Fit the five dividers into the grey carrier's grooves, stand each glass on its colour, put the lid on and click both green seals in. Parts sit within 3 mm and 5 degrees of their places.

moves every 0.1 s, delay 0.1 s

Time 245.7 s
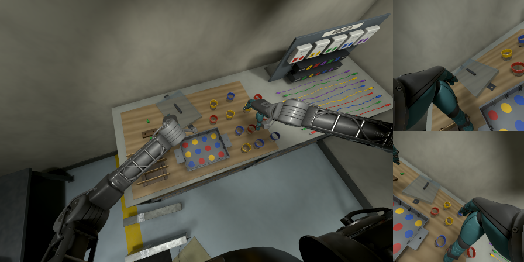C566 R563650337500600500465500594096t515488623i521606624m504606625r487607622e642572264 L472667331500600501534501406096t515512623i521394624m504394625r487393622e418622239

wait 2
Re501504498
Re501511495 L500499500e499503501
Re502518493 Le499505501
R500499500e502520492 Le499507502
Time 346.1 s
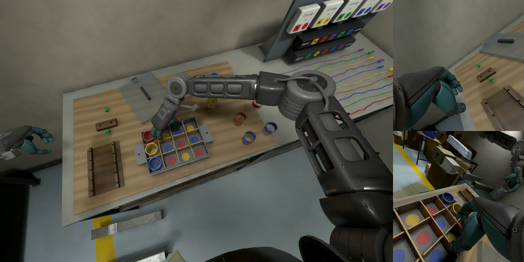C566 R471645320499600500420499440061t515509625i524585626m506585626r490540566e571576312 L367622294500600501534501406027t515474624i523432625m506432625r490460566e370572180

R533501531500520500500e535495497
R532500531500521500500e533494496
R532500530500521500500
R533500531500521499500
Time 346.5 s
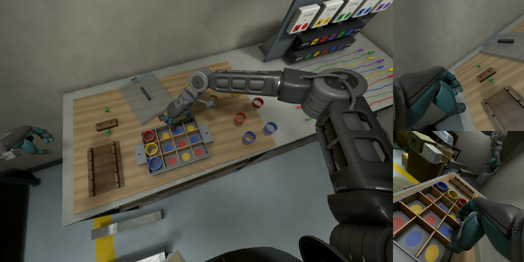C566 R482646331499600500408499461061t515509625i524585626m506585626r490540566e582574311 L367623294500600501534501406027t515474624i523432625m506432625r490460566e370571180

R533500531500520499500
R532499531500520500500
R532500530500520500500e524494492
R532500530500521500500e521490493
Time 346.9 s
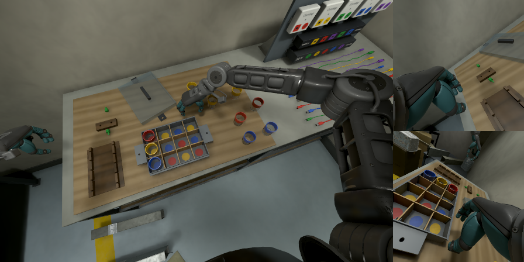C566 R497646345500600500400500492061t515509625i524585626m506585626r490540566e595572308 L367623294500600501534501406027t515474624i523432625m506432625r490460566e370572180

R532500531500521500500
R532500531500521500500
R533499530500521500500
R532500529500520500500
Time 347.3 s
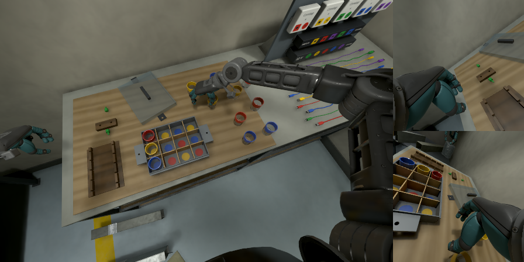C566 R510645357500600500402500521061t515509625i524585626m506585626r490540566e603569305 L367622294500600501534501406027t515474624i523432625m506432625r490460566e370571180

R530500529501520500500
R525503524501516499500e506493497
R516507516500510499500
R508508508500505500500
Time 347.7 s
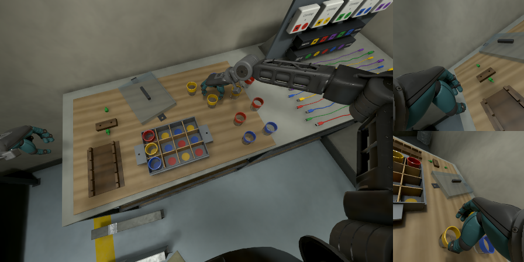C566 R519647366500600500409500541061t515509625i524585626m506585626r490540566e606569303 L367623294500600501534501406027t515474624i523432625m506432625r490460566e370572180

R503507502
hold
hold
hold
